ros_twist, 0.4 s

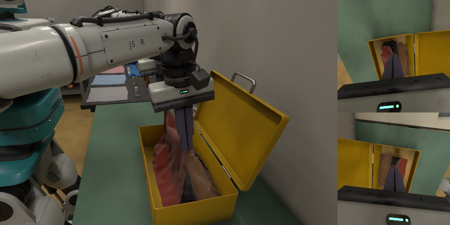R 526 -317 221, 16 1 -99, -99 -3 -16, 3. L 518 -85 222, 16 0 -99, 99 3 16, 3. Base. Camera 398 -687 511, 19 87 -46, 98 -20 3

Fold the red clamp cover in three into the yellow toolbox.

right_twist: {linear: {x: 0.030, y: 0.001, z: -0.028}, angular: {x: 0.00, y: -0.02, z: 0.00}}
right_gripper: {position: 0.003}
left_twist: {linear: {x: 0.032, y: 0.000, z: -0.031}, angular: {x: 0.00, y: -0.02, z: 0.00}}
left_gripper: {position: 0.000}
cmd_vel: {linear: {x: 0.000, y: 0.000}, angular: {z: 0.000}}
